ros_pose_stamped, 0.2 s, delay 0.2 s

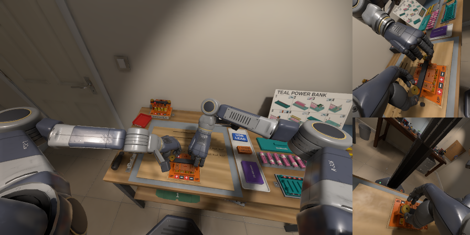R 377 -63 966, 0 0 -100, -96 28 0, 29, tips 14 25 124, 24 69 126, 6 68 126, -10 40 66, -21 39 60. L 374 65 964, -1 0 -100, -74 68 1, 29, tips 15 -25 124, 24 -69 125, 6 -68 125, -10 -40 66, -21 -39 60. Base. Camera 115 12 1463, 72 9 -69, 13 -99 0
right_pose: {position: {x: 0.3772, y: -0.0626, z: 0.9656}, orientation: {x: -0.601, y: 0.799, z: 0.001, w: 0.001}}
right_gripper: {position: 0.0288}
right_thumb: {thumb_x: 0.0144, thumb_y: 0.0248, thumb_z: 0.1243}
right_index: {index_x: 0.0241, index_y: 0.0688, index_z: 0.1255}
right_middle: {middle_x: 0.0063, middle_y: 0.0684, middle_z: 0.1255}
right_ring: {ring_x: -0.0098, ring_y: 0.0403, ring_z: 0.0663}
right_little: {little_x: -0.0210, little_y: 0.0394, little_z: 0.0599}
left_pose: {position: {x: 0.3737, y: 0.0648, z: 0.9641}, orientation: {x: 0.402, y: -0.916, z: -0.004, w: 0.003}}
left_gripper: {position: 0.0287}
left_thumb: {thumb_x: 0.0151, thumb_y: -0.0250, thumb_z: 0.1244}
left_index: {index_x: 0.0238, index_y: -0.0690, index_z: 0.1250}
left_middle: {middle_x: 0.0058, middle_y: -0.0684, middle_z: 0.1248}
left_ring: {ring_x: -0.0098, ring_y: -0.0403, ring_z: 0.0658}
left_little: {little_x: -0.0210, little_y: -0.0395, little_z: 0.0596}
base: {forward: 0.0000, left: 0.0000, turn_left: 0.000}

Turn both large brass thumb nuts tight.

right_pose: {position: {x: 0.3772, y: -0.0623, z: 0.9639}, orientation: {x: -0.846, y: 0.532, z: 0.000, w: -0.001}}
right_gripper: {position: 0.0290}
right_thumb: {thumb_x: 0.0145, thumb_y: 0.0247, thumb_z: 0.1244}
right_middle: {middle_x: 0.0063, middle_y: 0.0686, middle_z: 0.1256}
right_ring: {ring_x: -0.0098, ring_y: 0.0402, ring_z: 0.0657}
right_little: {little_x: -0.0208, little_y: 0.0394, little_z: 0.0600}
left_pose: {position: {x: 0.3759, y: 0.0640, z: 0.9630}, orientation: {x: 0.706, y: -0.709, z: 0.001, w: -0.001}}
left_gripper: {position: 0.0289}
left_thumb: {thumb_x: 0.0151, thumb_y: -0.0252, thumb_z: 0.1243}
left_middle: {middle_x: 0.0058, middle_y: -0.0685, middle_z: 0.1248}
left_ring: {ring_x: -0.0098, ring_y: -0.0402, ring_z: 0.0655}
left_little: {little_x: -0.0207, little_y: -0.0395, little_z: 0.0597}
base: {forward: -0.0002, left: 0.0000, turn_left: 0.000}
